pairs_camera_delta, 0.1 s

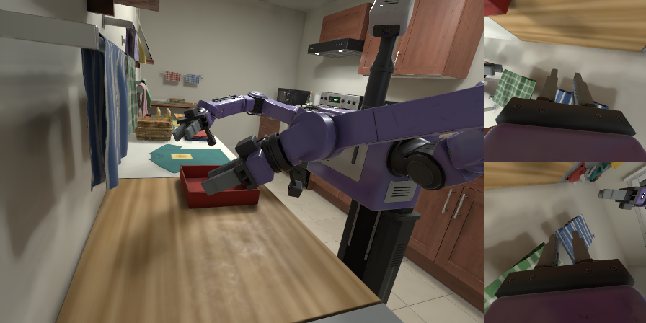R -168 -77 713, -19 47 -86, 94 -16 -29, 29. L -56 38 484, -85 38 35, -18 42 -89, 31. Base. Camera 393, 11 -95 -30

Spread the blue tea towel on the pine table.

R: position x=-9 y=+2 z=-26 rotation rx=-1.6 ry=+1.0 rz=+6.3 | L: position x=-5 y=+2 z=-48 rotation rx=+0.4 ry=+0.5 rz=+8.7 | base forward=+0 left=+0 turn_left=+0.0
